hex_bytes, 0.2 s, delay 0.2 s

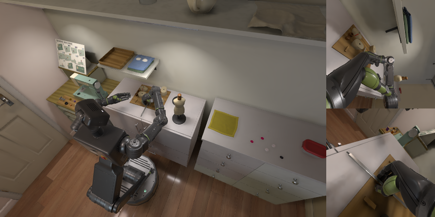R -236 1124 913, 1 100 3, -99 0 16, 21, tips 15 29 124, 21 64 126, 4 65 125, -12 63 122, -27 67 109. L -372 902 818, 96 -16 -23, -28 -38 -88, 96, tips 15 12 123, 21 -106 124, 4 -106 125, -13 -107 122, -28 -104 102. Base. Camera 1147, -6 80 60, 100 7 0

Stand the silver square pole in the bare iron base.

800800800800800800EB68018218008017F38098007DD8008007CE8007FF7C9800800800800800800800000800800800800800800800800800800800800800800800800800800
